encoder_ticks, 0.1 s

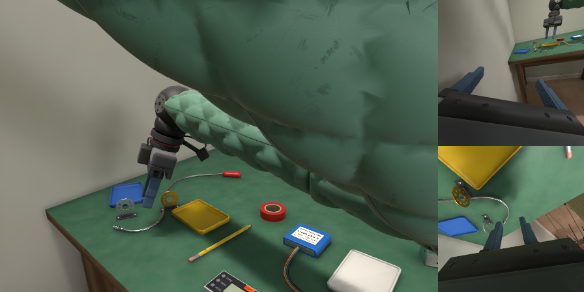R joints -7 54 -8 121 71 -85 116, 525 -378 889, 1 39 -92, -100 -6 -4, 36. L joints -28 56 -29 132 50 11 131, 408 173 909, 69 -72 -7, -67 -60 -43, 110. Torso joints 825. Camera -64 -431 1171, 94 -18 -29, -20 -98 -5
1973,2660,1959,3427,2854,1086,3365,36,1729,2689,1719,3545,2615,2178,3536,110,825

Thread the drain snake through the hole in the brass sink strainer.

2011,2632,1907,3405,2829,1066,3371,36,1729,2690,1718,3545,2614,2180,3536,110,825
